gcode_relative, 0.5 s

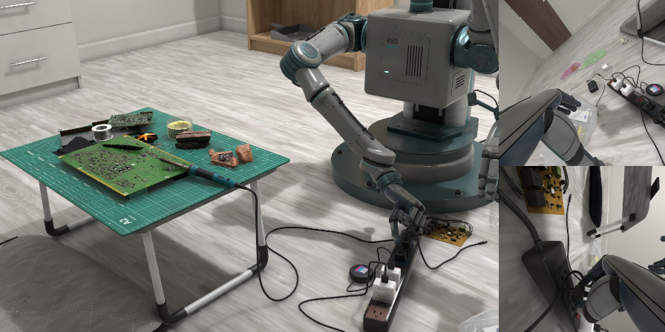R 474 213 61, 69 20 -70, -25 97 4, 2, tips 13 33 122, 16 66 123, 7 33 70, -8 28 63, -17 31 56. L 454 382 258, 0 0 -100, -98 -20 0, 93, tips 15 10 122, 21 -103 119, 4 -105 123, -13 -106 119, -28 -102 98. Camera 1581 749 821, -66 -62 -42, -67 74 -5

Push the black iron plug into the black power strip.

T1 G91 G1 X-1.4 Y-1.3 Z-11.6 A0.0 B0.0 C0.0 S0.0
T1 M100 (index) 1.0 -0.7 -0.7
T2 G91 G1 X0.0 Y0.1 Z0.0
